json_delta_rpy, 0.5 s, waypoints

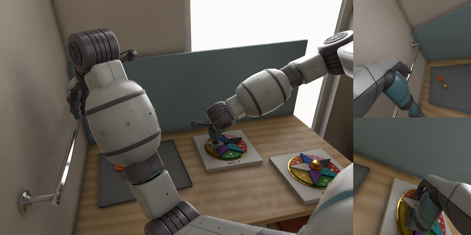R 630 -409 33, 1 -3 -100, 54 -84 3, 15, tips 24 32 133, 26 81 135, 9 54 87. L 723 71 360, 0 0 -100, -100 0 0, 119, tips 21 14 152, 30 -130 154, 6 -130 154. Base. Camera 104 377 723, 60 -63 -50, -74 -67 -5

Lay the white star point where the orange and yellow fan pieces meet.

{"right": {"position": {"x": -0.2, "y": 0.2, "z": -0.9}, "rotation": {"roll": 0.0, "pitch": 0.1, "yaw": 0.0}, "grip": 0.15, "thumb": {"thumb_x": 0.0, "thumb_y": -2.1, "thumb_z": -0.1}, "index": {"index_x": 0.0, "index_y": 1.0, "index_z": 0.0}, "middle": {"middle_x": 0.0, "middle_y": 0.0, "middle_z": 0.2}}, "left": {"position": {"x": 0.0, "y": 0.0, "z": 0.3}, "rotation": {"roll": -0.2, "pitch": 0.1, "yaw": 0.0}, "thumb": {"thumb_x": -0.1, "thumb_y": -0.1, "thumb_z": 0.0}, "index": {"index_x": 0.0, "index_y": 0.1, "index_z": 0.0}, "middle": {"middle_x": 0.0, "middle_y": 0.1, "middle_z": 0.0}}, "base": {"forward": 0.1, "left": -0.1, "turn_left": 0.0}}
